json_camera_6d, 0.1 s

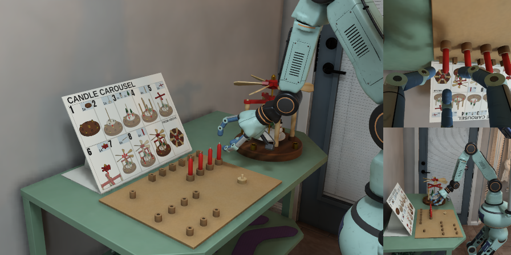R 114 43 1379, -65 49 58, -72 -16 -68, 43, tips 0 -30 146, 25 15 146, -26 14 147. Base. Camera 1436, 2 -94 -35
{"arm": {"position": [0.114, 0.043, 1.379], "rotation": [0.236, 0.860, -0.453, -0.720, -0.158, -0.676], "gripper": 0.043, "thumb": [0.000, -0.030, 0.146], "index": [0.025, 0.015, 0.146], "middle": [-0.026, 0.014, 0.147]}, "base": [0.000, 0.000, 0.000]}

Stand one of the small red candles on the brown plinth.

{"arm": {"position": [0.113, 0.044, 1.380], "rotation": [0.237, 0.861, -0.451, -0.717, -0.158, -0.679], "gripper": 0.044, "thumb": [0.000, -0.031, 0.147], "index": [0.025, 0.015, 0.146], "middle": [-0.026, 0.015, 0.147]}, "base": [0.000, 0.000, 0.000]}
